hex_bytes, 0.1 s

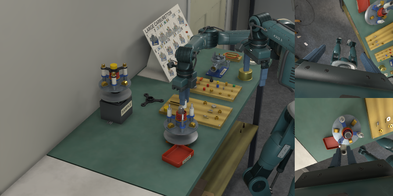R 131 975 1580, 1 100 0, 62 -1 79, 18. L 377 806 1477, 0 100 0, -30 0 96, 110. Base. Camera 1198, -1 52 85, 100 2 0

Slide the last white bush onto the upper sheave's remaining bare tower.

7EA7C18027FF8007F6E31800800800800800800000800800800
